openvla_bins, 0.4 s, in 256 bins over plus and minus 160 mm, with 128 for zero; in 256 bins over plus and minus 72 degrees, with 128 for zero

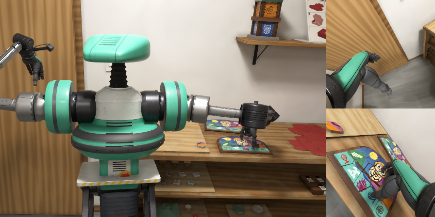R 447 174 1493, -4 93 35, -43 -34 84, 52, tips 15 0 124, 15 92 126, 6 43 69, -10 42 60, -22 41 54. L -596 -135 1345, -5 94 34, 16 35 -92, 96, tips 15 12 123, 21 -106 124, 4 -106 125, -13 -107 122, -28 -104 102. Base. Camera 681, 5 -94 -33

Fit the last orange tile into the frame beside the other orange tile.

98 108 118 128 128 128 139 128 128 128 128 128 128 128 129 131 128 129 129 129 126 131 128 128 128 128 128 128 255 128 128 128 128 128 128 128 128 128 128 128 128 128 128 128 128 128 128
